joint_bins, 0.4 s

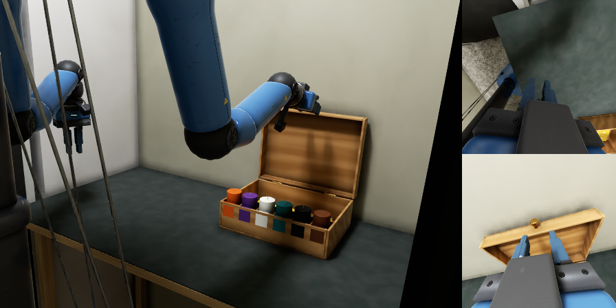R joints 0 14 94 -1 -38 5, 726 -223 353, 94 -2 -34, -4 -100 -7, 42. L joints 29 -5 117 0 -112 38, 354 366 203, 0 0 -100, 92 -39 0, 18. Torso joints 844. Base. Camera -393 -601 527, 84 48 -27, 50 -86 4

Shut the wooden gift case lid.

127 135 114 131 150 110 103 128 128 128 128 128 128 49 128 128 128 128
